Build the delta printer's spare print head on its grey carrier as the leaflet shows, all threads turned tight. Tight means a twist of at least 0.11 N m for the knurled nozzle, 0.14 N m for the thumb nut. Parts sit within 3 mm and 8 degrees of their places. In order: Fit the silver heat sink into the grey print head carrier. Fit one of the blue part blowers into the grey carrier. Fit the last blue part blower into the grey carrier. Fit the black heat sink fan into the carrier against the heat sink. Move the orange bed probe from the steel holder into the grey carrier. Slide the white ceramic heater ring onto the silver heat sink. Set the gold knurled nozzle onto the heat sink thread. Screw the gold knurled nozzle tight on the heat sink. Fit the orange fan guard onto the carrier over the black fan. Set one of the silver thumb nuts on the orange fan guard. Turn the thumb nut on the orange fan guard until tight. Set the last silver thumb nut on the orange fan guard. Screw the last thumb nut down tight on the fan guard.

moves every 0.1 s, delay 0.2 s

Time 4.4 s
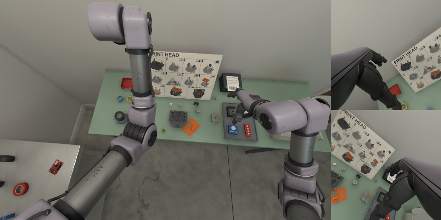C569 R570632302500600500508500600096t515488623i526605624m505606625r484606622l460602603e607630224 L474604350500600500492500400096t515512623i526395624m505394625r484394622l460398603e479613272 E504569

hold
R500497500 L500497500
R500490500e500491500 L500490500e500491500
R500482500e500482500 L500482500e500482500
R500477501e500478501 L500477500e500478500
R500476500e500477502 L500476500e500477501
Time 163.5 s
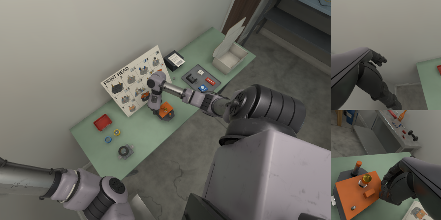C568 R489709337501600501457501410014t514532624i522561625m505560625r489540561l473538556e563643315 L384605251500600500591500459096t515512623i526395624m505394625r484394622l460398603e458614230 E434568

R500500499500556501500r500501497l500501498
R499501499501557501500l500501498
R499501500501556501500
R499500500501557501500r500501499l500501498
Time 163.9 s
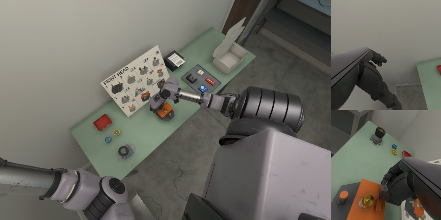C568 R489709336502600499404501472014t514532624i522561625m505560625r488541558l473538553e580643304 L384605251500600500591500459096t515512623i526395624m505394625r484394622l460398603e458614230 E434568

R499500500501556500500
R499500500501556500500
R499500500502557500500r500501499l500501499
R499500500502558499500
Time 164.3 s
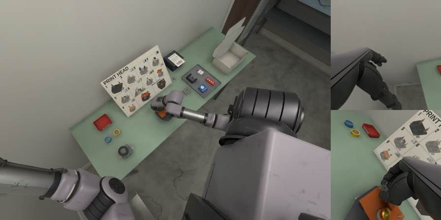C568 R489709336500600498416501554014t514532624i522561625m505560625r488542557l472539551e576650280 L383605251500600500591500459096t515512623i526395624m505394625r484394622l460398603e458614230 E434568

R499500501501557499500
R499500501501544499500
R499499500501521499500
hold
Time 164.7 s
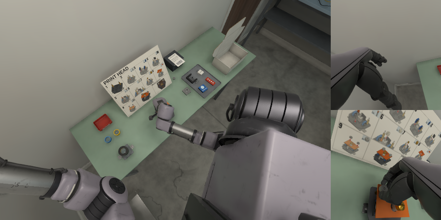C568 R489709336499600499483501599014t514532624i522561625m505560625r488543556l472540550e560653268 L383605251500600500591500459096t515512623i526395624m505394625r484394622l460398603e458614230 E434568

R499500501
Rt502513496i499493498m500496498
R499500501501502500500t501506498i500497499m500498499
R499500501501505500500t500501500i500501500m500499500
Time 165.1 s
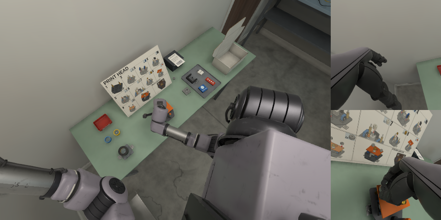C568 R488709336500600499493501600014t514532624i522561625m505560625r488543556l472540550e558653267 L384605251500600500591500459096t515512623i526395624m505394625r484394622l460398603e458614230 E434568

R500500500500505500500t500501500m500501500
R500500500500504500500t501500500i500501500
Rt501500500i500501500m500501500
R499499500i500502500m500501500
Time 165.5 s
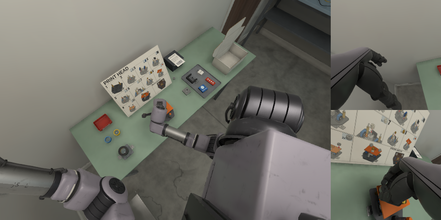C568 R488709337500600500499500600017t514530625i522562625m505561625r488543556l472540550e557653267 L383605251500600500591500459096t515512623i526395624m505394625r484394622l460398603e458614230 E434568

R500497500500489500500t500496499i500505500m500506500
R500496500499469500500t501495499m500506500r500498505l500499504
R501496500500455499500t500497500r500499505l501497505
R501496500500451500500r500499505l501498506
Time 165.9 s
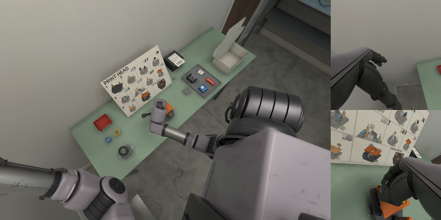C568 R488708336500600500487500599023t514528624i522566625m505565625r488543556l472540550e562653268 L383605251500600500591500459096t515512623i526395624m505394625r484394622l460398603e458614230 E434568

R500497500500449501500i500501500r500499505l500499505
R501498500500449501500t500501500r500499505l500500504
R501499500499450501500
R501499500499449500500
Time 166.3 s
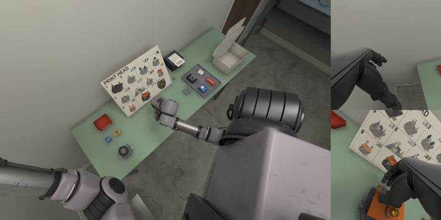C568 R488707337501600500424500565027t514525625i522568625m505568625r489540563l473538558e577649281 L384605251500600500591500459096t515512623i526395624m505394625r484394622l460398603e458614230 E434568

R500499500499449500500
R500499500499450501500
R500499500499450501500
R501499500499449500500
